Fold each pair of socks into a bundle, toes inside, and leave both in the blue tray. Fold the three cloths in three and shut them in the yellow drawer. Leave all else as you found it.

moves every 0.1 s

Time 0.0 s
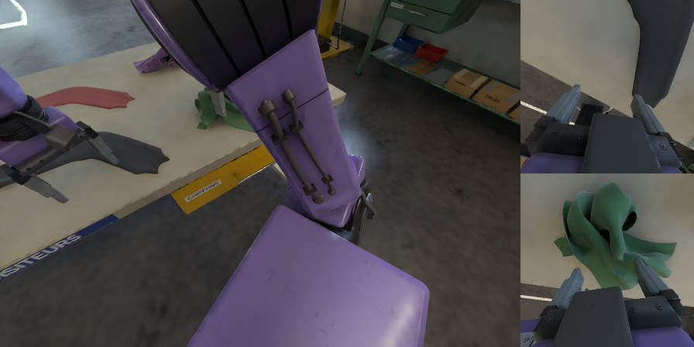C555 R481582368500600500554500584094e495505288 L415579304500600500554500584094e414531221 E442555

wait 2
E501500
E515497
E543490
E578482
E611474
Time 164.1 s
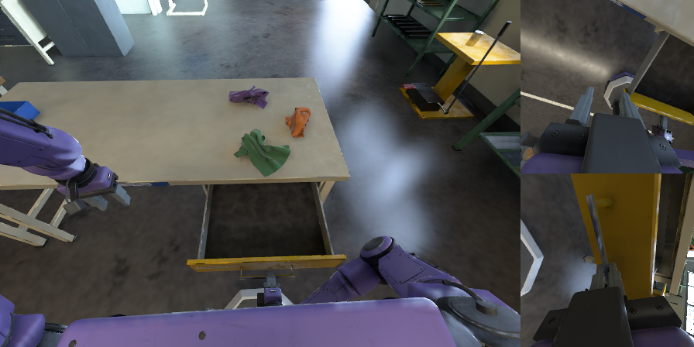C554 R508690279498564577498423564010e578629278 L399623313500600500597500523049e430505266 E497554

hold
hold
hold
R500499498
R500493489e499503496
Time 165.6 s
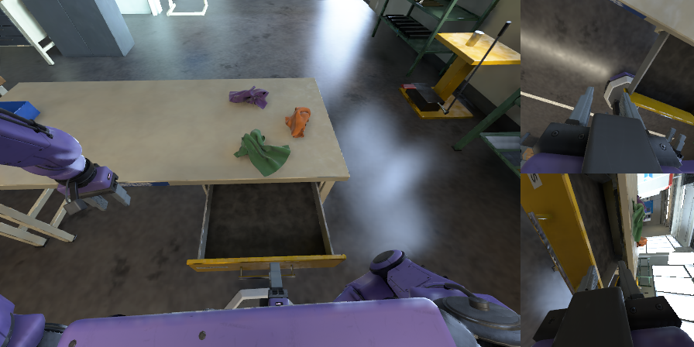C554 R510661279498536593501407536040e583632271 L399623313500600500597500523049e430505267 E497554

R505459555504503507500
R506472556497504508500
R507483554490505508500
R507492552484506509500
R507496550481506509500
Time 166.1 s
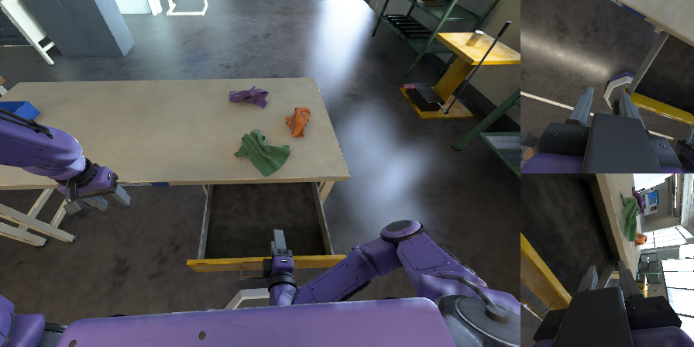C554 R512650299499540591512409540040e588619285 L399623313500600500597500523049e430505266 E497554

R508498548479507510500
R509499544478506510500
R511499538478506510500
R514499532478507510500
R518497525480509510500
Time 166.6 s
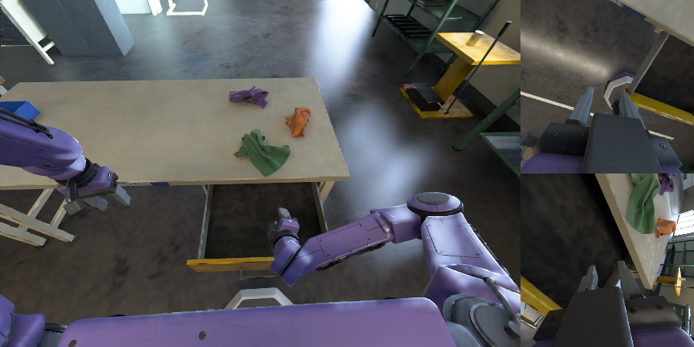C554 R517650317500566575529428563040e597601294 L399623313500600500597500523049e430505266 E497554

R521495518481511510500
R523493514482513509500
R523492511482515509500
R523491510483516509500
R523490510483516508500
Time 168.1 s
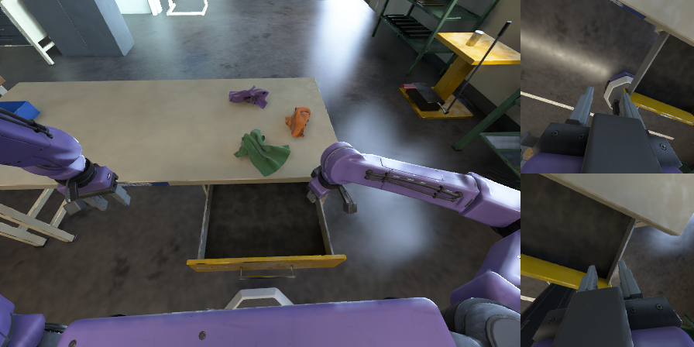C554 R547636329500598518584490553040e620578281 L399623313500600500597500523049e430505266 E497554

R548481498488522503500e517490473
R551481494489522502500
R553481492490521501500
R551483490491519501500
R544485491492516501500
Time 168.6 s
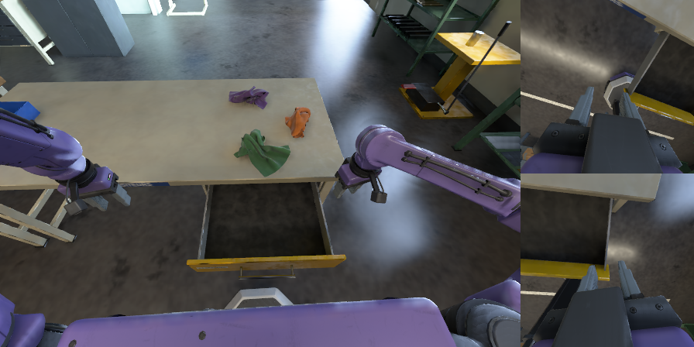C554 R566630327500600504596499528040e627574269 L399623313500600500597500523049e430506267 E497554

R535488493494512501500
R522492496496508500500
hold
R504499499
hold
hold
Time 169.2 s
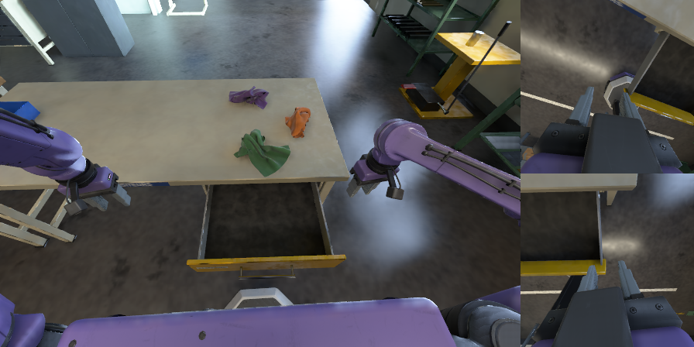C554 R573627325500600500598500520040e629572263 L399623313500600500597500523049e430506266 E497554

B501500500
B507500500
R500500500 B520500500
B535500500
B548500500
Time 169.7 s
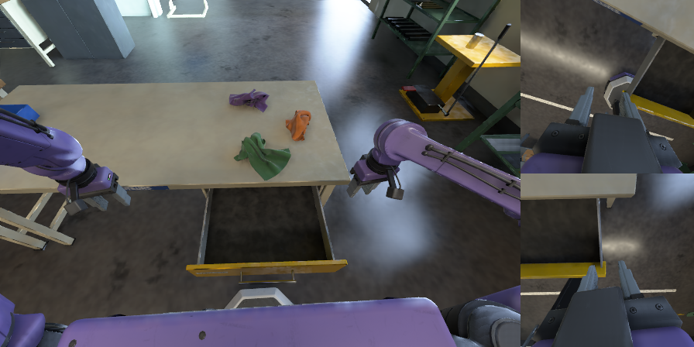C554 R573627326500600501598500520040e629572265 L399623314500600501597500523049e430506269 E497554

B557500500
B563500500
B565500500
B563500500
B557500500
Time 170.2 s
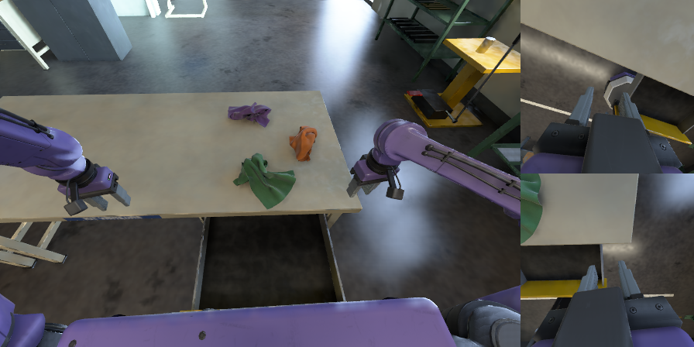C554 R573627325500600500598500520040e629572263 L399623313500600500597500523049e430506266 E497554

B547500500
B535500500
B521500500
hold
hold
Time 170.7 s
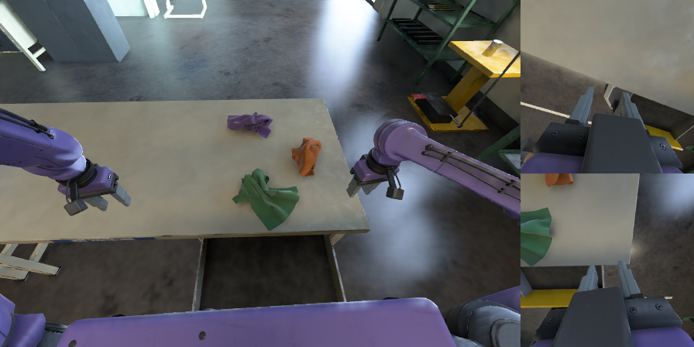C555 R573627325500600499598500520040e629572262 L399623313500600500597500523049e430506265 E497554

hold
hold
hold
hold
Le488499494
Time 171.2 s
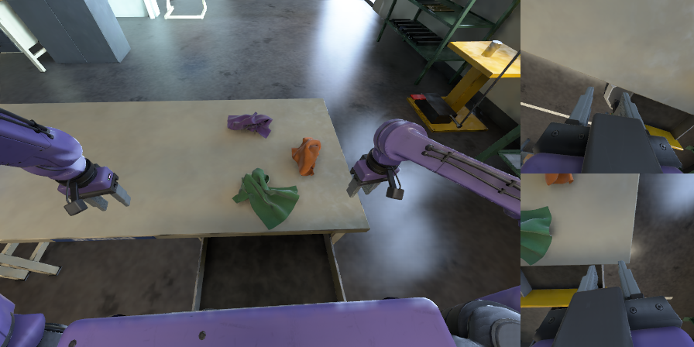C554 R573627325500600500598500520040e629572263 L399623313500600500597500523049e430506266 E497554

Le474498487
Le462499481
Le456501479
Le453504478
Le452508477
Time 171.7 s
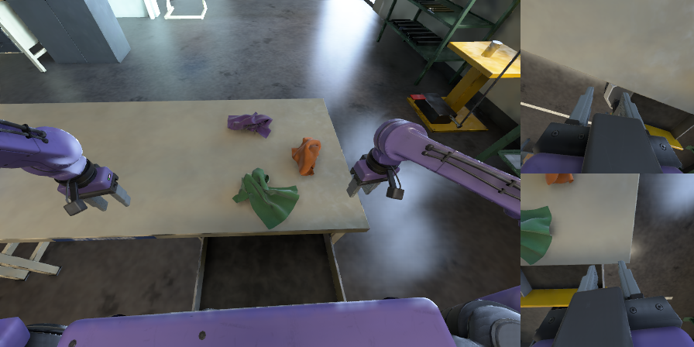C554 R573627325500600500598500520040e629572263 L399623313500600500597500523049e417505260 E497554

Le451511476
Le450516476
Le449520476
R499500500500499500504 L501500500500500500494e452523478
R497500502500496500500 L505500501500502500500e467518485
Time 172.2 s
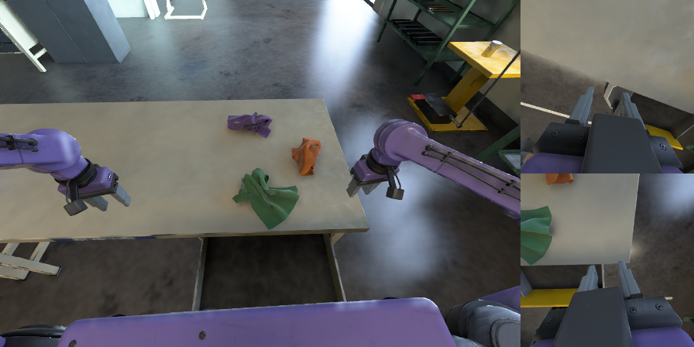C554 R573627325500600500598500520040e629572263 L399623313500600500597500523049e398511252 E497554

R495500504500491500500 L512500501500504500500e483511493
R492500507500484500500 L521500501500506501500e497503501
R490500510500479500500 L529500501500508501500
R488501511500476500500 L534501501500509500500
R486501512500474500500 L535502502500510500500
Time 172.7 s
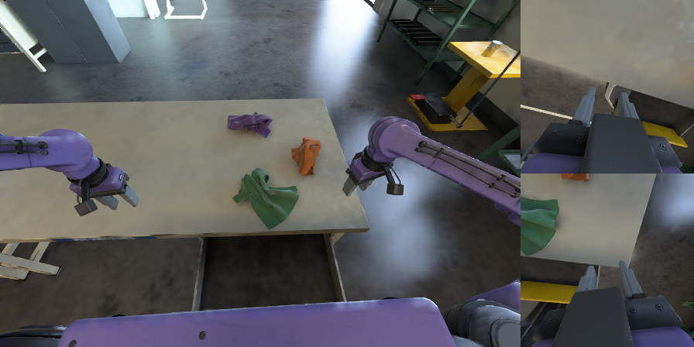C554 R570627328500600500592500538044e628572267 L407623314500600500599500516043e395513251 E497554

R486501511500474500500 L535502501500511499500
R485501511500473500500 L535502501500511499500
R485501511500473500500 L536503501500511499500
R486501511500473500500 L536503501500511500500
R486501510501473500500 L536504501500511500500e510500515
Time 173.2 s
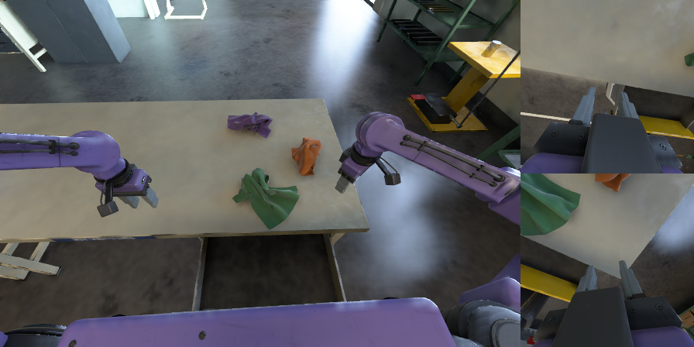C554 R565628332500600499573500568044e625573274 L420624314500600500600500501043e400512256 E497554

R486501510501474500500 L535503502500510500500
R486502510500474500500e491508514 L535504501500510499500
R485502509500473500500 L534504501500510499500
R486502509500473500500 L534505501500511499500
R486502509500473501500 L534505501500511500500
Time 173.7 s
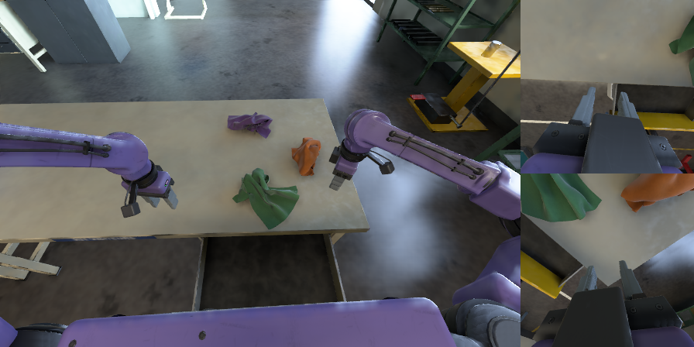C554 R559629336501600500545500589044e621576280 L433626315500600500599500488043e405512262 E497554

R486502509500474501500 L534505501500511500500
R486502508500474500500 L534505501500511500500
R485503508500473500500 L534505501500511499500e513504517
R486503508501473500500 L533506501500510499500e513505517
R485503508500473500500 L533506501500510499500e514505517
